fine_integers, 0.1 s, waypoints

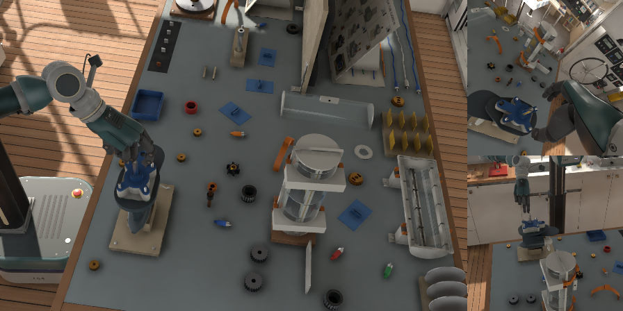R 458 -377 318, 0 -2 -100, 97 -23 0, 67, tips 15 6 125, 24 88 125, 7 88 125, -10 40 66, -21 39 60. Camera 596 -1042 1163, 9 62 -78, 100 -3 9
45752,-37669,31822,24558,19356,-226,6664,1476,608,12461,2356,8776,12526,653,8769,12528,-976,4028,6648,-2118,3905,5976

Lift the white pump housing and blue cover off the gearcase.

46596,-36794,30006,23741,20397,-108,6667,1484,629,12455,2354,8796,12476,654,8749,12526,-979,4040,6646,-2137,3908,5944
